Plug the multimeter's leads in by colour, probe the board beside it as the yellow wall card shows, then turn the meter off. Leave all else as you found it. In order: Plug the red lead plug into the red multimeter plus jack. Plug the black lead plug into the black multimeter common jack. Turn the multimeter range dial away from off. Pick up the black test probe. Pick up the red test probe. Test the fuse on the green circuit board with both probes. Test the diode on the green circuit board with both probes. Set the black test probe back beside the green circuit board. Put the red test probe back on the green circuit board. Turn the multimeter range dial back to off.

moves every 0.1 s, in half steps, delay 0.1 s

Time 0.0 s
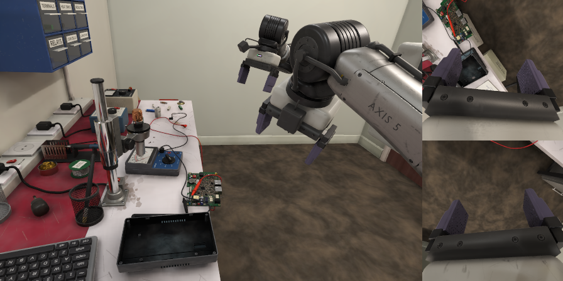C527 R536553454475595484429493570094e582540529 L536552355497593536577526441094e576540273

hold
B500496500
B500487500
B500474500
B500461500
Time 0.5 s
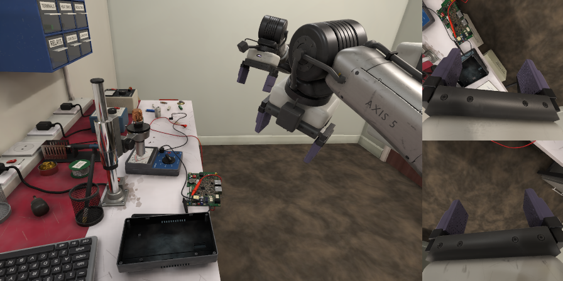C527 R536553459475595484429493570094e581540535 L535552359497593536577525441094e576540278

B500450500
B500443500
B500439500
B501438500
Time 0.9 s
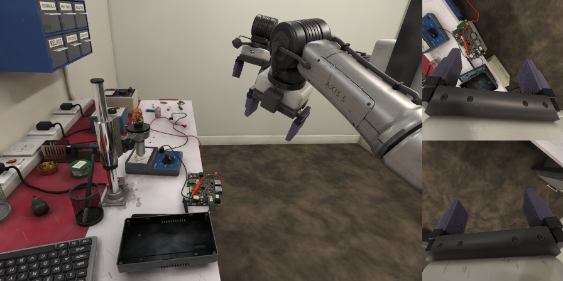C527 R533553484475595484429493570094e579540558 L533552384497593536577526441094e573540302

B501439500
B500444500
B500453500
B500463500
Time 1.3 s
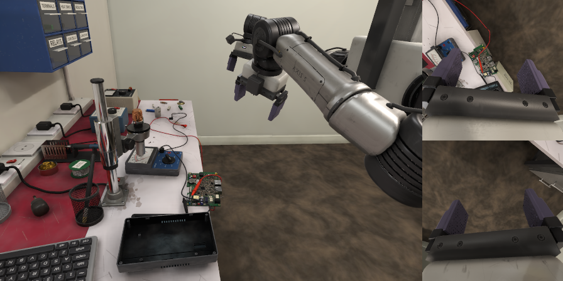C527 R530552507475595484429493570094e576540578 L530552407497593536577526441094e571540322

B500475500
B500488500
hold
hold
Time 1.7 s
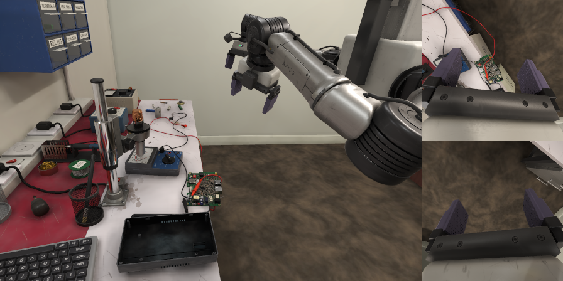C527 R529553516475595484429493570094e575540590 L529552416497593536577526441094e569540334

hold
hold
hold
hold
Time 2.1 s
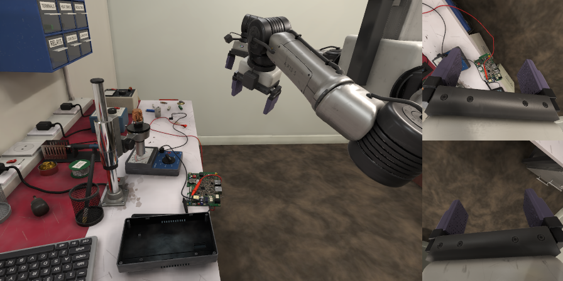C527 R529553515475595484429493570094e575540589 L529552415497593536577526441094e569540333

hold
R487510494500506500460 L490508506496492506460
R471522492500514500460 L478516515492482514460
R455532490500520500460 L469520521489476517460
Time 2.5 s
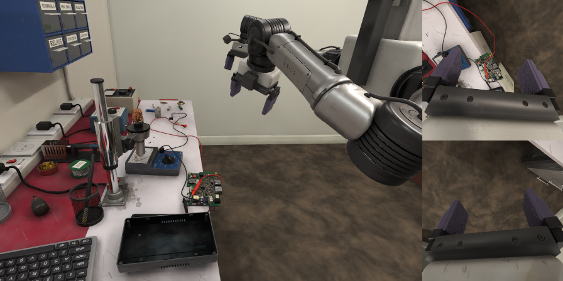C527 R527554514474595485431493572094e574540589 L527553416492594534578527444094e569540334

R444540488499526503500 L466522522490472519500
R438544484499528503460 L466524524492472523500
R437546482499530503468 L466524522490472523460
R437546482500530504500 L466524522492470523460
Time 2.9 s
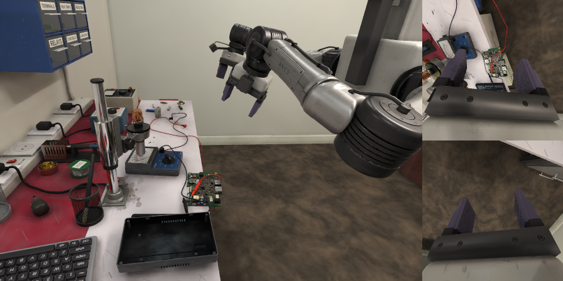C527 R515563511471595490446493584063e568544584 L520558421472593524584535458074e566539338

R436546484498530505500 L466524524494470524460
R436546484498530505500 L466524524495472526463
R435546482498530505500 L466522524495472526500
R435546482498530505500 L466522522495474526500
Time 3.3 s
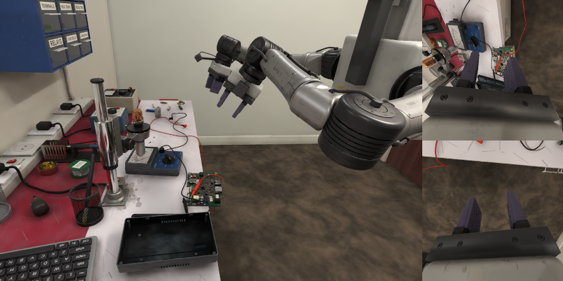C527 R501573507467594495467493594045e561549577 L512564426452587511584549475038e561540344

R435546482496530506500 L466522522495474526500
R435544482496530506500 L468522521498474527500
R438546484496530506500 L468520523500474528500
R437546482497528508500 L468522523500474528500e481536546
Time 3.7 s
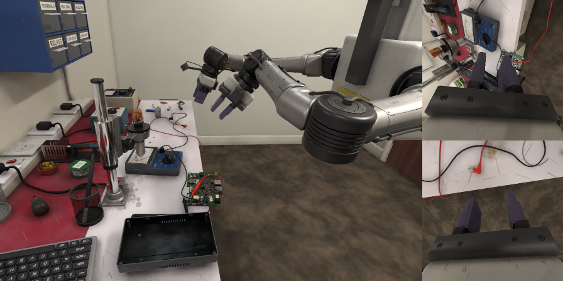C527 R485584503462593501492495600045e552556566 L504569431433574495574566492024e555544355

R435546482497528508500 L468520523498476529500e485560549
R438542484495528509500 L468520523499478530500e490574551
R446538487495526509500 L468520523501478530500e494572552
R457530489496520506500 L475518518501482525500e498558544
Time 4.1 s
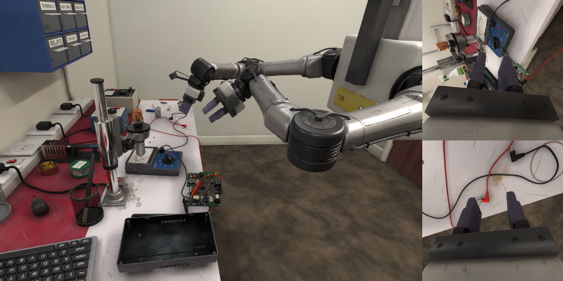C527 R472594499458591506512499599045e547560556 L497573436421558482559581504024e553558366

R468522491498514505500 L480512514502486521500e501548536
R483512496 L490506506501492513500e502528521
hold
L500500500
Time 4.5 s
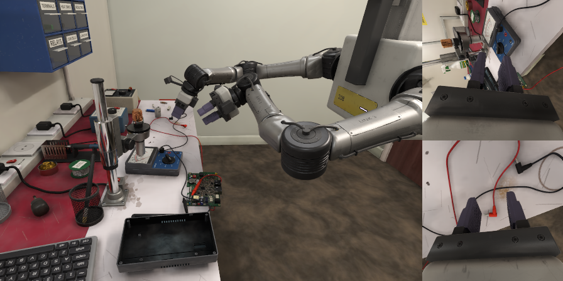C527 R468597498457590508519500598045e546562552 L494575438417550477550586508024e553565371

hold
R499502498500502500473
R501518497500508500500
R503536497500514500500
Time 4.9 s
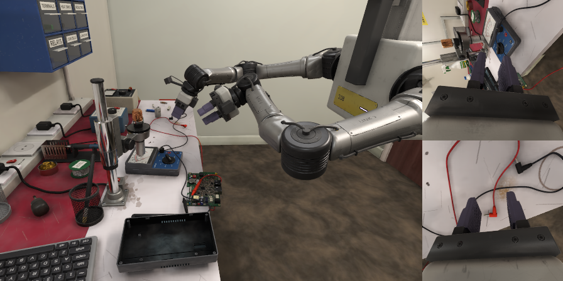C527 R468597498457590509520500598045e546562552 L494575438417550477550586508024e553565371

R503540497500514500500
R501532497500510500500
R500526500500506500500
R500520500
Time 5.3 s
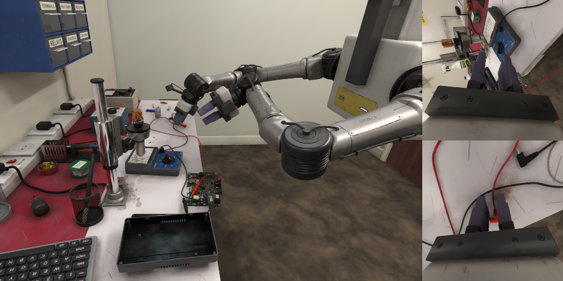C527 R468605497458590512528500596018e546566550 L494575438417550477550586508024e553565371

R500512500
hold
R502502499500500500483
hold
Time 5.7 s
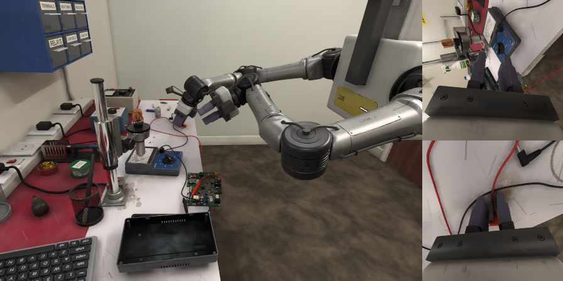C527 R468607498458590513529500596018e546567550 L494575438417550477550586508024e553565371

hold
hold
hold
hold
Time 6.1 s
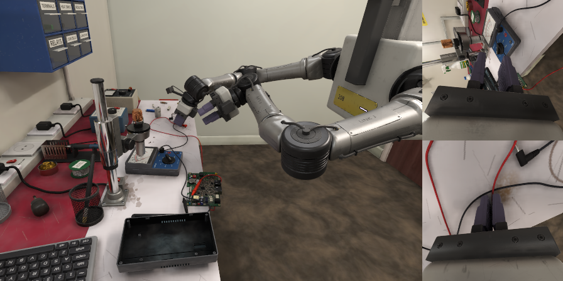C527 R469607498458590513529500596005e546567550 L494575439417550477550586508024e553565371

hold
R500502500
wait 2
R500482500500502500500 L500504504499498503496e500510511
R501462497501506497500e490476497 L500508511497496503500e501520523
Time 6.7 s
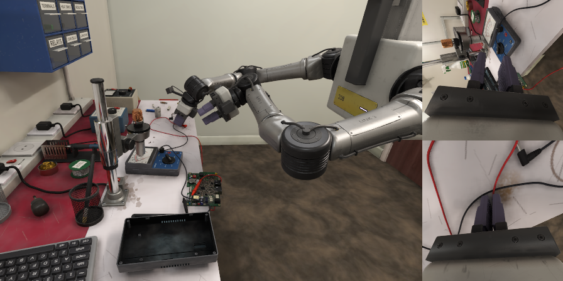C527 R469607497458590513529500596005e546567550 L494575438417550477550586508024e553565371

R503456492502516493500 L498512518496494506500e500522528
R507462484504528488500 L497512520497492508500e500524534
R509468479506534487500 L498514522495490509500e503530540
R511470479506534487500 L499516524494490511500e505536545
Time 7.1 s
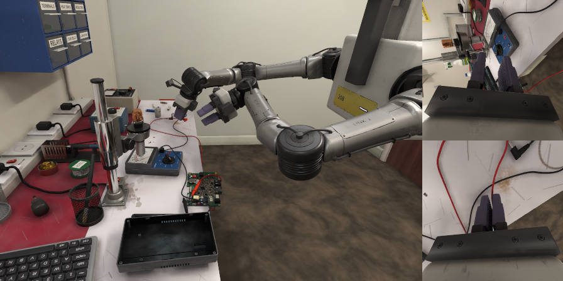C527 R470598495466592520543496590005e543562546 L494578442416546471545589508024e553569376

R512470480508534486500 L499518526494490511500e507538546
R512472480508536488500 L498518529494490511500e510538548
R509470479509536490500e481466452 L498518527494490511500e512536547
R510472477512536491500e481452452 L498518527495490510500e514534546
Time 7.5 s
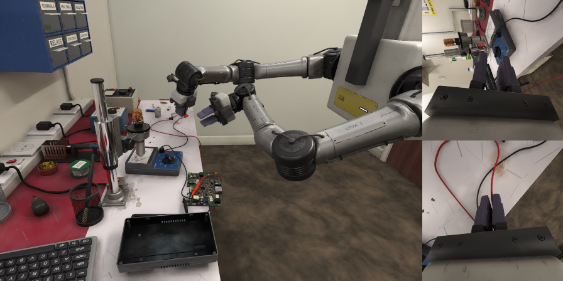C527 R472592491482593532565487575005e538558535 L493581448415537462537593507020e555577387

R513474463512534491500e481450441 L499516526495492510500e514532546
R515480445512532491500e482454427 L499516526494492511500e515530544
R517492423509526494500e488458414 L500514522495492509500e513524540
R516504410507518497500e492464409 L500512517497494508500e511518534
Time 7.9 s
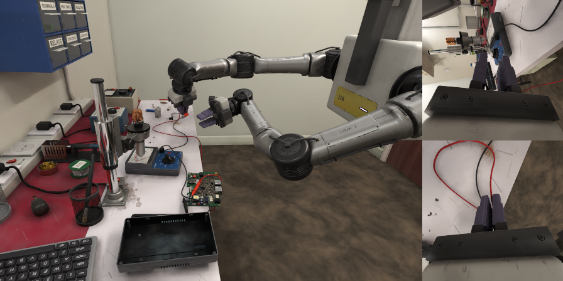C527 R476587478498590543581476553005e534546517 L493585454416528454529596505020e558586399

R512508422504510499500e497472422 L501510513496496506500e510514526
R509506445502506499500e502482444 L500506511497496503500e510512520
R504504473e501494470 L498504507
Re502496493
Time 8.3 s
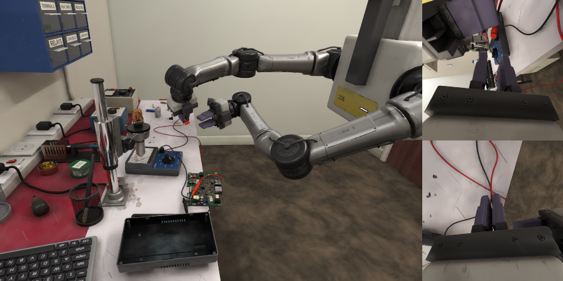C527 R478589466501589546584474548005e534542504 L493587456416525451526596504020e560588403

hold
hold
hold
hold
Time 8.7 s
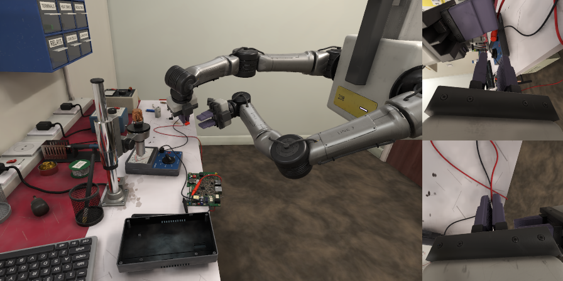C527 R478589466501589545584474548005e534541504 L493587456416525452526596504020e560588403

L480502499495502498495e502504506
L462504496491504495500e505508513
L464504495493502494500e505506513
L472504494495502498500e502502510
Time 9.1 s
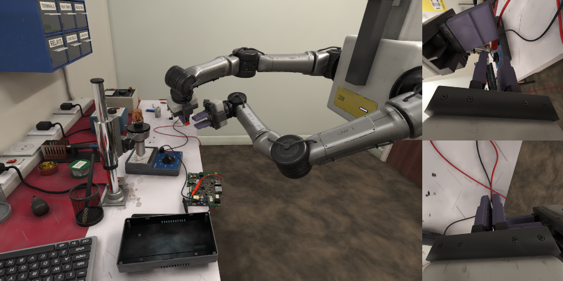C527 R478589466501589545584474548005e534542504 L488588456416525452529596500020e561589404

L478506494e504504505
L484506491e506508504
R500500500 L490504495
hold
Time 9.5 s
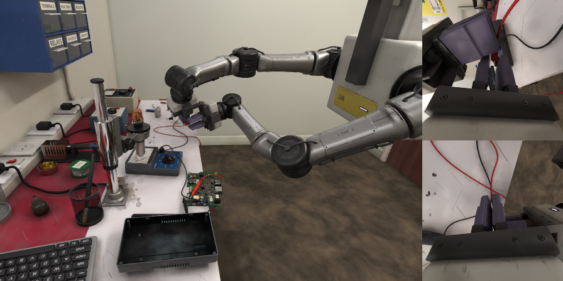C527 R478589466501589545584474548005e534541504 L483589454416525452529596498015e562590406

hold
L499500498499500498485
hold
hold
hold
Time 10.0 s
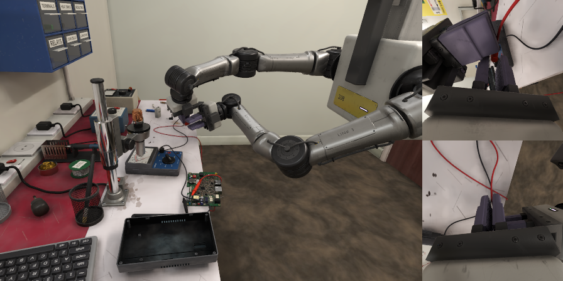C527 R478589466501589545584474548005e534541504 L483588454416525452530595498010e562590406

hold
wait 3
R501500502500500500510
R501500502500500500506
hold
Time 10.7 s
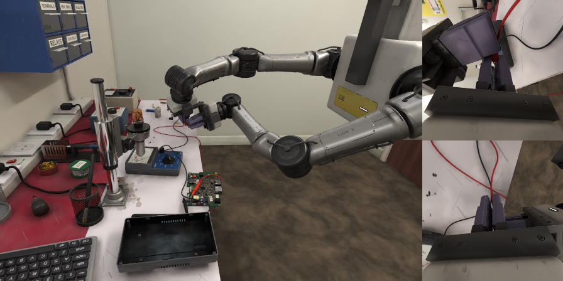C527 R478589466501589545584475548005e534541504 L483589454416525452530595498008e562590406

hold
R500492496
R498480490e500482489
R500472483500500500539e501472480 Le500500500
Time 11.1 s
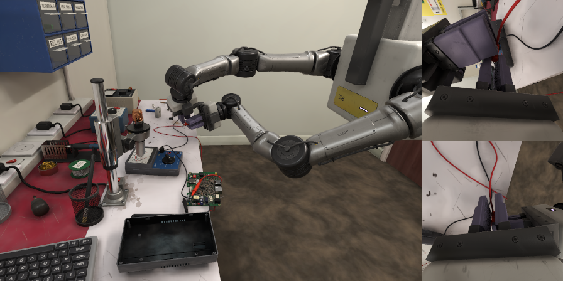C527 R478587465501589545584474548011e534540503 L483589454416525452530595498008e562590406

R502470478e501474476
R505474474e504474477
R509480475e502476478
R508486482
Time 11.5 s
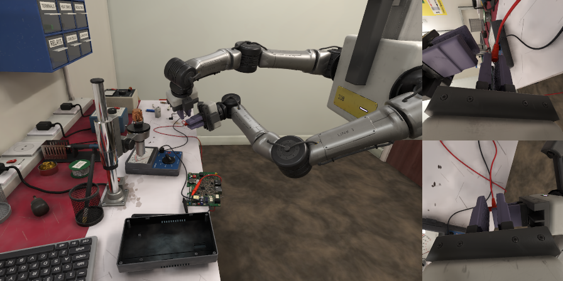C527 R479582461501589545584474548021e534535500 L483589454416525452530595498008e562590406

R503494490
hold
hold
hold
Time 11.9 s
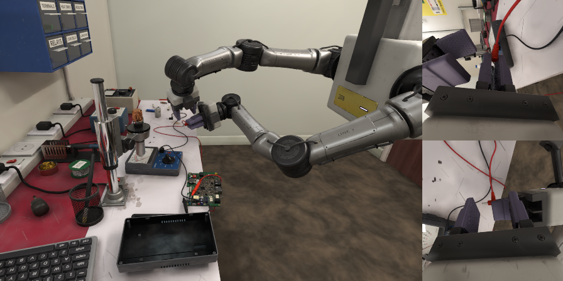C527 R479580459501589545584474548050e535533497 L483589454416525452530595498008e562590406

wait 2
R494506524499504503494 L511498479507498495500e509520486
R485514549500508504500 L519496456513498490500e521538472
R477520573501514508500 L524496441519498484500e530548471
R474522587500518511500 L524496435524496478500e534548482
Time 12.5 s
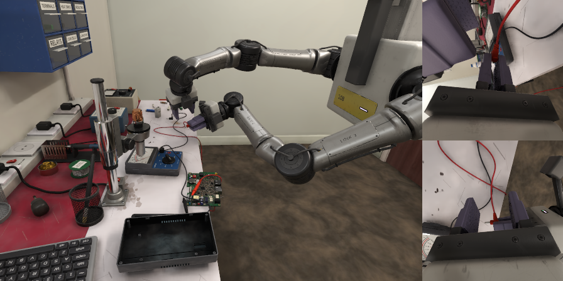C527 R477582466501589545586477545046e534534502 L486588448418533453535594505008e564594403

R470526598498518511500 L513498439525494475500e529536497
R468526600498518511500 L503500452525492477500
R468526600501518513500 L493502466527492476500
R468524599501518513500 L486504475527492475500
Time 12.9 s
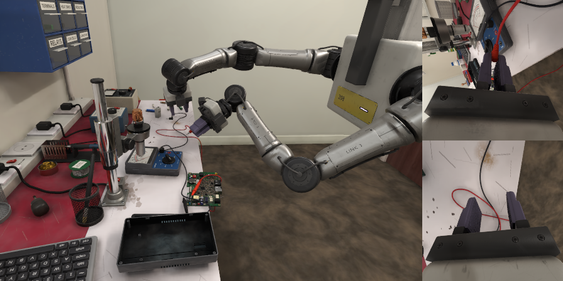C527 R470589490499590545594486531044e534537520 L488588435429558460552581527008e569601401

R467524597498518511500 L482504481526492473500
R468526599498520511500 L480506486524492473500
R470526598499518513500 L479506489525492475500
R471524591500516511500 L479504489525490475500
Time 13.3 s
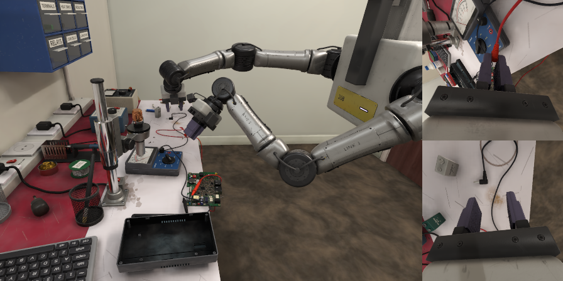C527 R462594511497590544598495517044e535540529 L483589432445578469564563544008e566596406

R478518571499514509500 L479504489524490473500
R484512547498510507500 L478504487521490472500e471456503
R491506525 L478504487521490472500e469452497
L477502485521488472500
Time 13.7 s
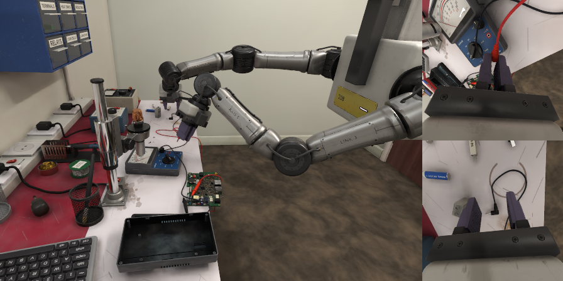C527 R459597523496590543600500510044e536543532 L479590429465592480571540559008e560587408

L480502486521488472500
L480502486520488473500
L479502489520488473500
L479502489518488474500
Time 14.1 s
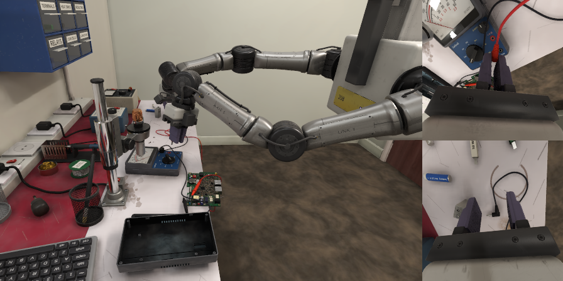C527 R459597523496590543600500510044e536543532 L474591426487599493571514569008e554574409

L484510491514492480500
L491516495509494486500
L499514498
hold
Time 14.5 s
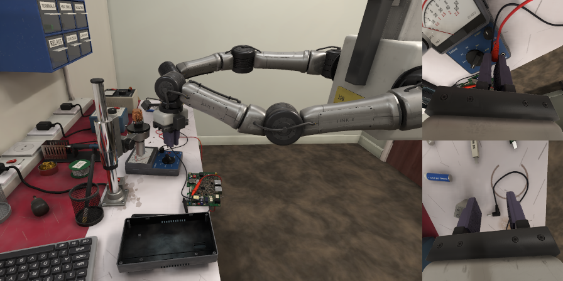C527 R459597523496590543600500510044e536543532 L472593425499600500568501573008e551565409

L500502500
hold
L499502498
L501510502500502500500
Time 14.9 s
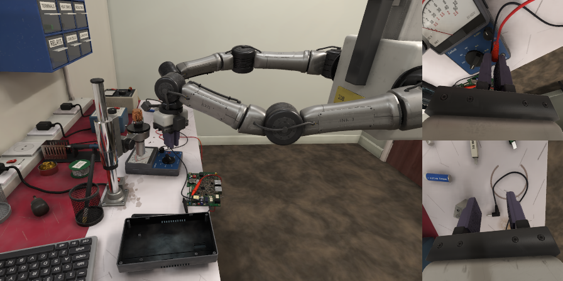C527 R459597523496590543600500510044e536543532 L472594425498600500568501573008e551565409

L503518503
L503518503
L501516502
L500514500
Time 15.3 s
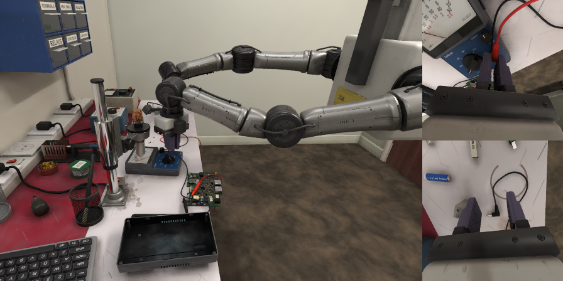C527 R459597523496590543600500510044e536543532 L472597426498600500569501573008e551567409

L500514500
L500516500
L502518499
L502520499
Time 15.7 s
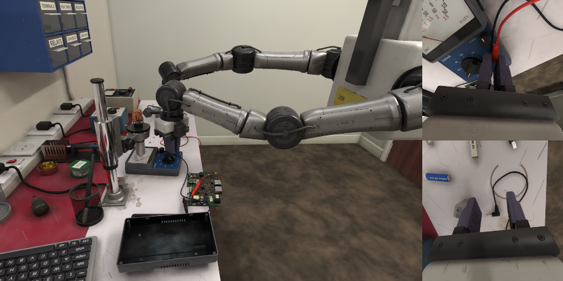C527 R459597523496590543600500510044e536543532 L472599426498600501569501573008e552568409

L504524499
L504522499
hold
L504516499
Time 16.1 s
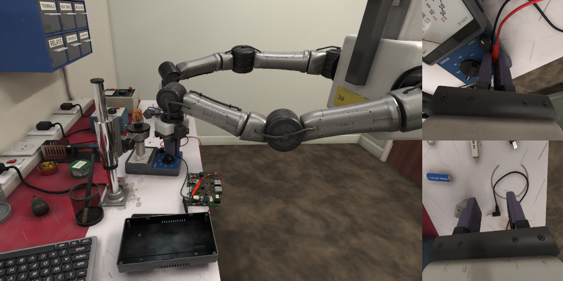C527 R459597523496590543600500510044e536543532 L472601426498600501569501573008e552570409

hold
L504514499
L502506499
L499500498499500498510
L499498498499500498504
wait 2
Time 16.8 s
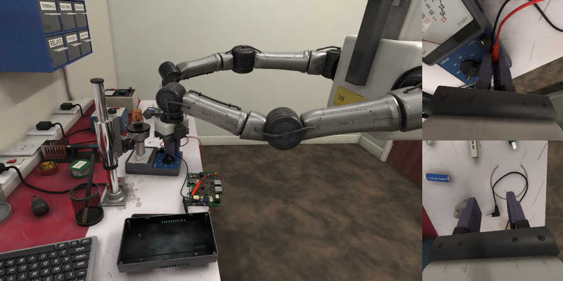C527 R459597523496590543600500510044e536543532 L472601426499600501569500573008e552568409

hold
hold
hold
hold
R502518499500500500473 L500478500499500503508
